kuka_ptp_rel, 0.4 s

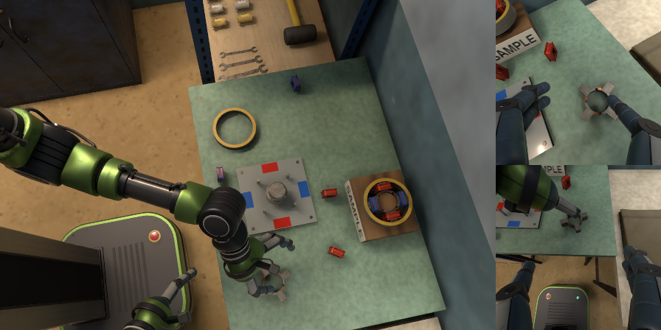R joints 1 -35 128 46 -69 61, 368 -145 128, 61 3 -79, 11 -99 4, 126, tips 0 -75 146, 12 74 147, -12 74 147. L joints -29 6 86 38 -66 62, 542 -93 73, 58 -22 -79, -53 -83 -16, 84, tips 0 51 145, 12 -50 147, -12 -50 147. Torso joints 772. Base. Camera 468 -118 982, 6 28 -96, 98 -20 0

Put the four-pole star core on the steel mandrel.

R: PTP_REL {A1 1.47, A2 -3.65, A3 0.72, A4 2.23, A5 3.73, A6 -2.09}
L: PTP_REL {A1 -2.72, A2 0.27, A3 -2.54, A4 0.37, A5 4.81, A6 0.63}
L: GRIP(84.4)
